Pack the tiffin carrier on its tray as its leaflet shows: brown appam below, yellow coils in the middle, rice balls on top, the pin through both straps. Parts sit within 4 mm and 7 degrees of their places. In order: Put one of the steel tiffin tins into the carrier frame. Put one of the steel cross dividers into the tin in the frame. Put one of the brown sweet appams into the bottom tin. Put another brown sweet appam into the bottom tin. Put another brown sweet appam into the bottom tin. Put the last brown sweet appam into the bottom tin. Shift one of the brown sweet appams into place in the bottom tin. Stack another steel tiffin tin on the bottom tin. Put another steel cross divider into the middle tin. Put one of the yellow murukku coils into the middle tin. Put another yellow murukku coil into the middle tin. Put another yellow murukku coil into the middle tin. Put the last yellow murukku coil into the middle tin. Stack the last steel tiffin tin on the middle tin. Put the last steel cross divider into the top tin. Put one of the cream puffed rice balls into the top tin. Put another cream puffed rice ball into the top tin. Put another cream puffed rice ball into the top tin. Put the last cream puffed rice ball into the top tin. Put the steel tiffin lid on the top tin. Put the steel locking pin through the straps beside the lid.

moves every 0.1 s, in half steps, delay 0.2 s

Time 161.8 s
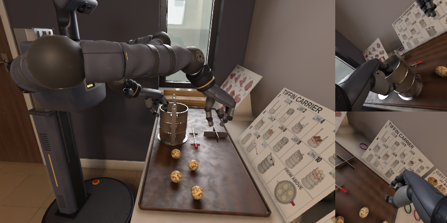C523 R541567378500600500600500504010t515529625i516564625m506543575r490540566l479539560e451516329 L494581427533593515412536471014t515468624i524439625m507439626r490459564l479461558e492511474

hold
Lr500501501
Lr500501501
R501502504500498500500 L498494500
R509516525500490500500 L498468500
R518530552500482500500 L501438504500502500500e487448519
R524542575500476500500 L507420515501510504500e473406540
R527548587500472498500 L509418527501518506500t500504500i500496500m499496500e463386564
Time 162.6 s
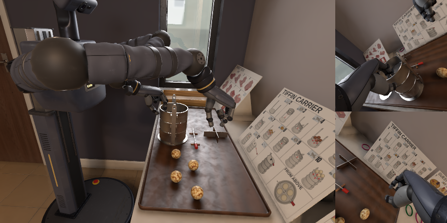C523 R543570383500600500599500511010t515529625i516564625m506543575r490540566l479539560e454518332 L494574427533593515411536471014t515468624i524439625m507439626r490460566l479461559e491506476

R527552590500470498500 L511436539502528510500t500508500i500492500m499492500e472416589
R529552588500470500500 L515460546502534512500
R531554588500470500500 L518476550502534512500
R531554590500470500500 L520484549502534510500
R529552588500470498500e540540572 L517488546502536510500
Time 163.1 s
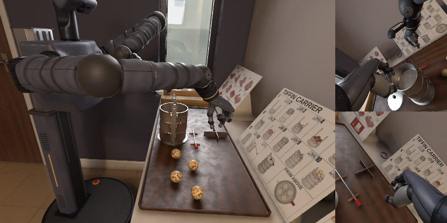C523 R550584407499600500593501537010t515529625i516564625m506543575r490540566l479539560e467527346 L497560437528596508404529495029t515475624i524431625m506431626r490460566l479461559e486489501

R529550586500470498500e535540575 L515490546502536512500
R529550586502470498500e535548585 L515488548502536512500
R528548580502472500500 L517488548502536512500
R520540563500478500500 L517490548502534510500
R515528544500484498500 L515492548504534511500
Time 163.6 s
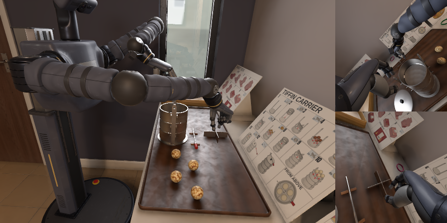C523 R558598430499600500579500561010t515529625i516564625m506543575r490540566l479539560e476539368 L501557450520598502406518528030t515475624i524431625m506431626r490460566l479461559e481494533

R506512523 L515490546504536511500
L517490546502536510500
R500498498500500500500 L517496546502536510500
L517510546502536512500
L518538543502534512500
